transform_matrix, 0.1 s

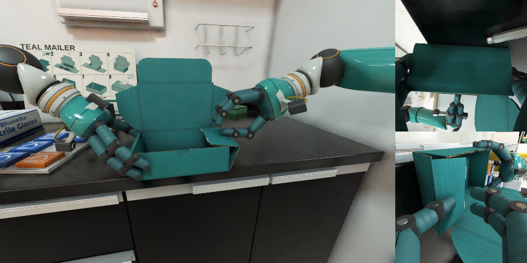R 518 -81 78, -5 87 -49, -14 48 87, 17, tips 0 -15 143, 12 19 147, -12 19 146. L 500 93 32, 8 -74 -67, 99 11 -1, 107, tips 0 63 146, 12 -62 147, -12 -61 147. Base. Head -3 20. Camera 199 -5 183, 94 -5 -34, -6 -100 0
right matrix: -0.990 -0.135 -0.045 0.518 -0.105 0.479 0.871 -0.081 -0.096 0.867 -0.488 0.078; gripper: 0.017; thumb: 0.000 -0.015 0.143; index: 0.012 0.019 0.147; middle: -0.012 0.019 0.146
left matrix: -0.083 0.993 0.079 0.500 0.662 0.114 -0.741 0.093 -0.745 -0.009 -0.667 0.032; gripper: 0.107; thumb: 0.000 0.063 0.146; index: 0.012 -0.062 0.147; middle: -0.012 -0.061 0.147
base: 0.000 0.000 0.000
head: -0.058 0.351

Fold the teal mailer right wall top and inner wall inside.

right matrix: -0.990 -0.130 -0.047 0.519 -0.105 0.486 0.867 -0.082 -0.090 0.864 -0.495 0.064; gripper: 0.056; thumb: 0.000 -0.054 0.148; index: 0.012 0.019 0.146
left matrix: -0.076 0.994 0.078 0.501 0.662 0.109 -0.741 0.093 -0.745 -0.005 -0.667 0.032; gripper: 0.092; thumb: 0.000 0.035 0.148; index: 0.012 -0.041 0.149; middle: -0.012 -0.037 0.149
